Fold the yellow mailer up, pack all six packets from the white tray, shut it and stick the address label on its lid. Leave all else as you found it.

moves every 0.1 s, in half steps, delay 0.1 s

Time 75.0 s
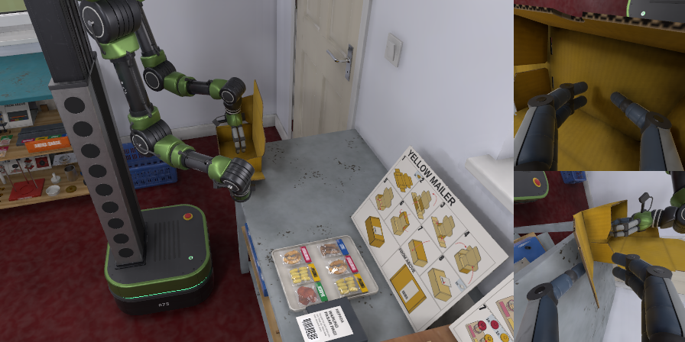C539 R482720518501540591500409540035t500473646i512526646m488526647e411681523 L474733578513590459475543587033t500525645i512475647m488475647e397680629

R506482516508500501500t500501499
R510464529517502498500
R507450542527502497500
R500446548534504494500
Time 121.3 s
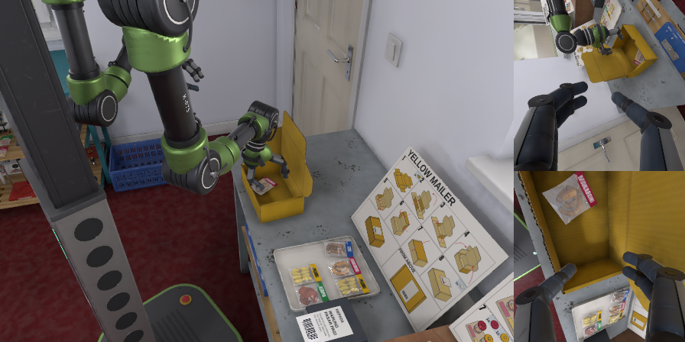C539 R507710497539592507587461529067t500457645i512542646m488542647e458637423 L445652557580542457471590533034t500526645i512475647m488475647e385637495

R546508331492506512500
R543516331493506514500
R545526333495506515500
R545536333496506520500
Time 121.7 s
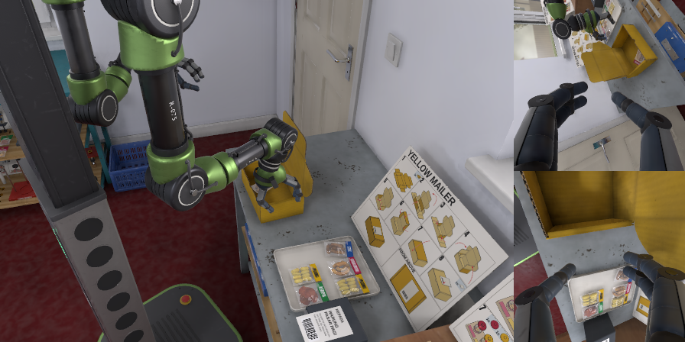C539 R515712471532595503591469529068t500457645i512542646m488542647e451637415 L445652557580542457471590533034t500526645i512475647m488475647e385637495

R546540337499506520500
R544544336500508521500
R546544337502508520500
R542542345504508520500
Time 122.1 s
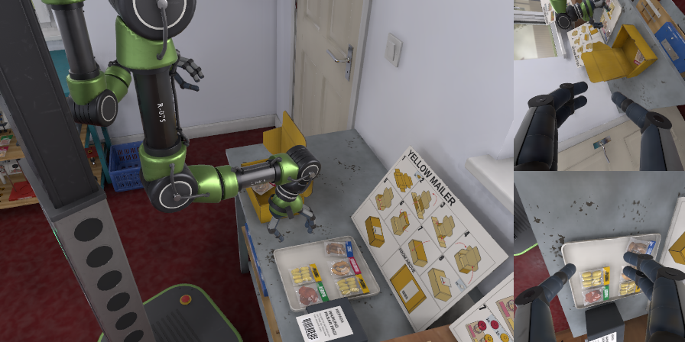C539 R522718446521598502594479526068t500457645i512542646m488542647e450637418 L445652557580542457471590533034t500526645i512475647m488475647e385637495

R531530384503506516500
R517518432
hold
R502502490
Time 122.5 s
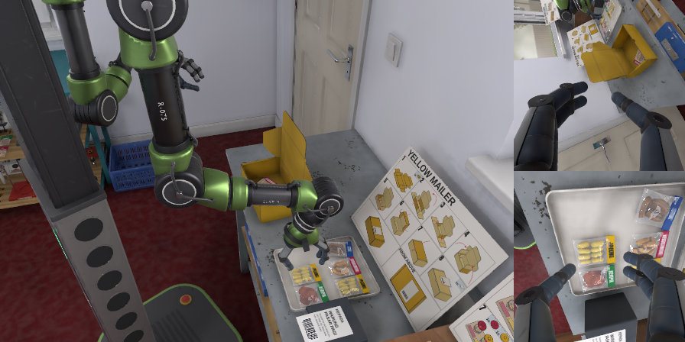C539 R527723429513599504597486522068t500457645i512542646m488542647e455637420 L445652557580542457471590533034t500526645i512475647m488475647e385637495

hold
hold
R497522505496500514500
R493542514493498525500
